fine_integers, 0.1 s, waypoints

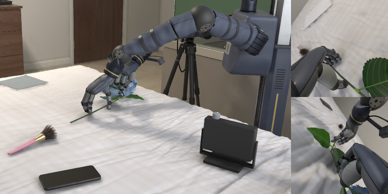R 596 304 48, 29 16 -94, 44 85 28, 0, tips 21 44 80, 17 49 125, 6 43 74, -10 40 66, -23 39 60. L 667 447 23, -10 -4 -99, -93 -34 11, 58, tips 13 -9 124, 21 -82 125, 4 -82 125, -12 -82 122, -27 -84 109. Camera 475 1864 547, 1 -95 -31, -100 -3 5
59579,30432,4847,7177,27822,3326,0,2114,4439,8028,1702,4874,12482,593,4338,7397,-979,4007,6644,-2252,3888,5952,66654,44730,2332,25011,-17482,-893,5838,1296,-871,12434,2100,-8203,12527,408,-8215,12534,-1175,-8218,12157,-2749,-8417,10908

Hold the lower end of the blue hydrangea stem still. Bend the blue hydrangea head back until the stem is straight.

58589,30259,4831,8814,28671,3021,0,2214,4423,8107,1685,4771,12476,602,4359,7441,-981,4007,6634,-2234,3861,5942,66670,44756,2274,24950,-17518,-981,4312,1646,-1380,12481,2096,-8187,12555,409,-8212,12538,-1277,-7925,12156,-2749,-8119,10907
